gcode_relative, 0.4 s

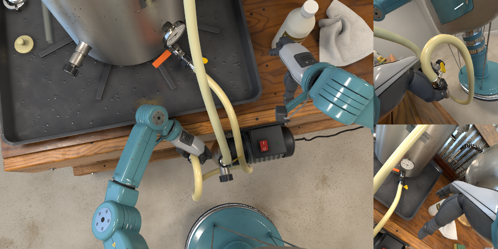R 561 -86 1115, 0 0 -100, 100 0 0, 96, tips 15 -12 123, 21 106 124, 4 106 125. L 446 123 785, -29 -5 -96, 42 89 -18, 32, tips 15 -20 124, 24 -68 126, 7 -67 125. Camera 373 157 1783, 18 -3 -98, -19 -98 0

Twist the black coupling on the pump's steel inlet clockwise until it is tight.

T2 G91 G1 X0.1 Y0.3 Z-0.9 A0.1 B0.1 C8.6 S16.8
T2 M100 (thumb) 0.9 -4.1 -1.7
T2 M100 (index) -0.1 3.3 -1.4
T2 M100 (middle) -0.9 2.2 -0.7
